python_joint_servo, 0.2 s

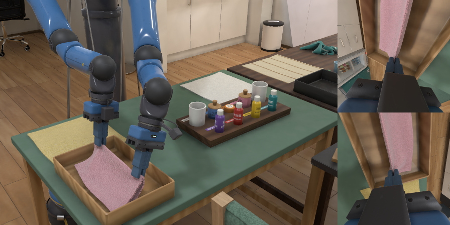R joints -41 50 48 -11 -90 -6, 602 177 845, 23 -6 -97, 69 -69 21, 5. L joints 15 42 59 17 -80 -147, 742 322 842, 41 -19 -89, -64 64 -43, 5. Torso joints 598. Base. Camera 1574 512 1458, -88 -11 -46, -12 99 -1
right.servo_j([-0.712, 0.871, 0.832, -0.196, -1.564, -0.100])
right.gripper.move(0.005)
left.servo_j([0.256, 0.734, 1.026, 0.299, -1.392, -2.573])
left.gripper.move(0.005)
torso.move(0.598)
base.move(0.000, 0.000, 0.000)

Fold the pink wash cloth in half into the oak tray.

right.servo_j([-0.722, 0.853, 0.833, -0.194, -1.537, -0.087])
right.gripper.move(0.006)
left.servo_j([0.262, 0.719, 1.023, 0.294, -1.376, -2.587])
